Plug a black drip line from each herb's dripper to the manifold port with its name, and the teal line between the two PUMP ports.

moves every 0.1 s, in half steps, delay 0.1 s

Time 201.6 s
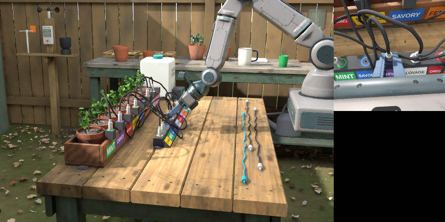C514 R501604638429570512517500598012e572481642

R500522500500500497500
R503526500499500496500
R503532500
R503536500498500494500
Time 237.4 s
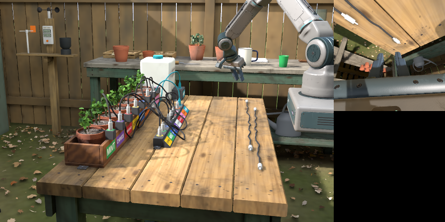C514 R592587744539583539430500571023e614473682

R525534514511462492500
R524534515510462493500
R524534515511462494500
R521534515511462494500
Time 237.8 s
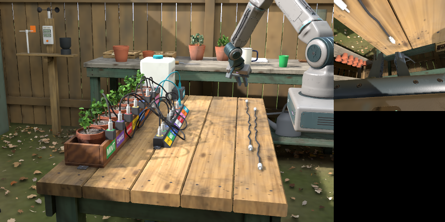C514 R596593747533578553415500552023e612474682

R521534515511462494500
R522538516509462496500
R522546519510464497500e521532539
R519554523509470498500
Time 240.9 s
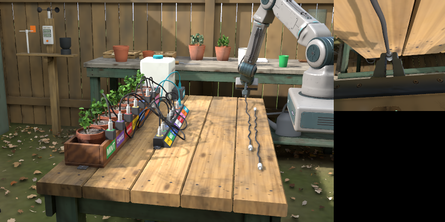C514 R602607764513572568402499519012e614487694

R453428487479518505500e505452464
R453430487476520508500e536462485
R452424489473524510500e553470498
R446420485471524511500
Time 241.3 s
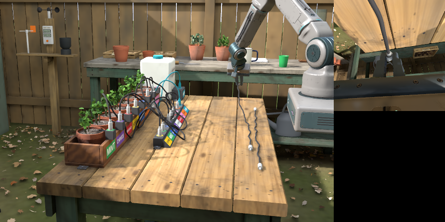C514 R591590761518584552406499534012e618475686

R444418485470524513500
R442420483468524514500
R438424484469526515500
R430440480472526516500
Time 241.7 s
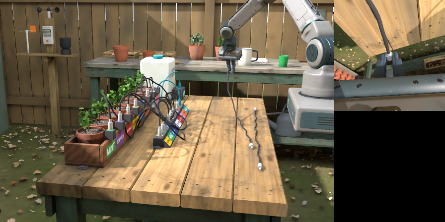C514 R580575759517593532412500548012e623474687

R419462478473526517500
R412482476474526519500
R409492475475524521500
R409496475477524522500
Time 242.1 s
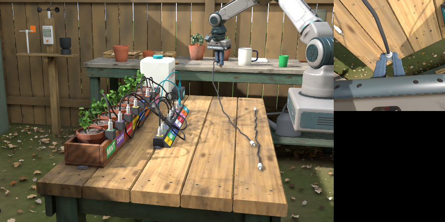C514 R564567754509599511423500563012e620479690

R411496477478526521500
R411498477479526523500
R409498475481524524500
R411496474480524527500e483540518
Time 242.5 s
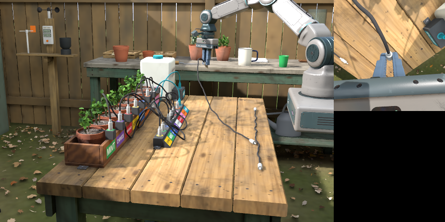C514 R545567749494600495435500576012e613487694

R412496476482524526500
R415498476483526528500
R412496476484526529500
R414496474484524529500
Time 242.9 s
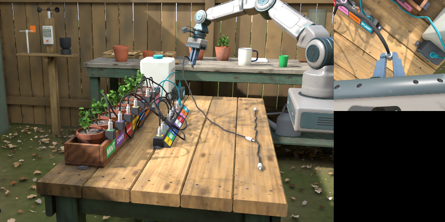C514 R527566743474595485450500587012e609495696

R414498474487524530500
R414502472489524528500
R414500472490524530500
R418512474491526532500
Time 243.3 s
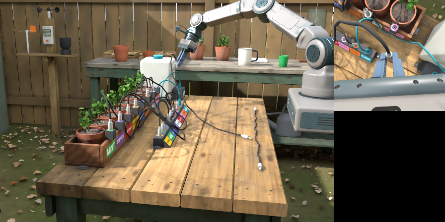C514 R507566737450585483468500595012e607498697

R426534478491526532500
R432556483494522529500
R437570492497516522500
R443570497498512514500
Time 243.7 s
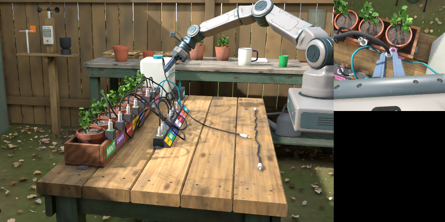C514 R492575733432573488483500599012e605506699

R460554503
R475532503500502503500
R491514502501500502500
hold
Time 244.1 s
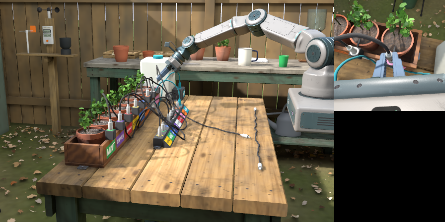C514 R486583734430571490486500599012e600514700

hold
hold
R500508503
R501516504498500501500
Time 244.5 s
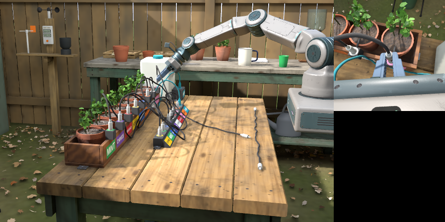C514 R486584734430571490486499599012e600514700

R501518504
R501516502
R502518499
R502524499500500497500
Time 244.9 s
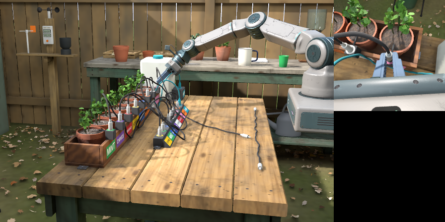C514 R486587734429570490486500599012e601517701

R503534500499500496500
R503546500500500493500
R504552499500500490500
R504558499500498487500
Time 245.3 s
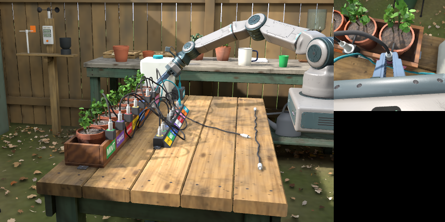C514 R486588734429569490486500599012e600518701

R504558499
R502550499
R499530498498500494500
R499508498499500498500
